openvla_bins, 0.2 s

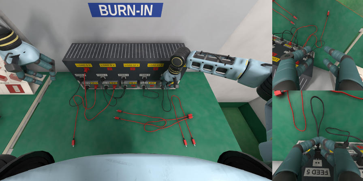R 191 -33 633, 1 50 87, -100 4 -1, 0, tips 19 0 128, 19 8 131, -19 14 131, -19 -13 130. L -350 -55 399, 0 55 83, -91 35 -23, 29, tips 19 23 131, 19 -23 131, -19 -22 131, -19 23 131. Base. Head 0 57. Camera 652, 0 -55 -84

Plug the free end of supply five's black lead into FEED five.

128 124 130 128 128 128 0 128 128 128 128 128 128 128 128 128 128 128 128 128 128 128 128 128 128 66 128 128 128 128 128 128 128 128 128 128 128 128 128 128 128 128 128
